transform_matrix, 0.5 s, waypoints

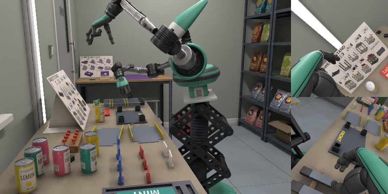R 421 -23 898, -30 -8 -95, -27 96 0, 28, tips 15 25 124, 24 68 126, 6 69 125, -10 40 66, -21 39 60. L 497 307 1242, 0 -1 -100, -100 0 0, 96, tips 15 12 123, 24 -105 124, 6 -106 125, -10 -40 66, -21 -39 60. Base. Camera 106 1601 1229, 13 -97 -20, -99 -13 -2
right matrix: -0.915 -0.274 -0.296 0.421 -0.261 0.962 -0.084 -0.023 0.307 0.000 -0.952 0.898; gripper: 0.028; thumb: 0.015 0.025 0.124; index: 0.024 0.068 0.126; middle: 0.006 0.069 0.125; ring: -0.010 0.040 0.066; little: -0.021 0.039 0.060
left matrix: 0.002 -1.000 0.004 0.497 -1.000 -0.002 -0.012 0.307 0.012 -0.004 -1.000 1.242; gripper: 0.096; thumb: 0.015 0.012 0.123; index: 0.024 -0.105 0.124; middle: 0.006 -0.106 0.125; ring: -0.010 -0.040 0.066; little: -0.021 -0.039 0.060
base: 0.000 0.000 0.000

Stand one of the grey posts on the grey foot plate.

right matrix: -0.915 -0.274 -0.296 0.421 -0.261 0.962 -0.082 -0.029 0.307 0.002 -0.952 0.866; index: 0.023 0.068 0.125; ring: -0.010 0.041 0.066
left matrix: 0.001 -1.000 0.004 0.497 -1.000 -0.001 -0.009 0.303 0.009 -0.004 -1.000 1.243; index: 0.024 -0.106 0.124; middle: 0.005 -0.106 0.125
base: 0.000 -0.001 -0.001
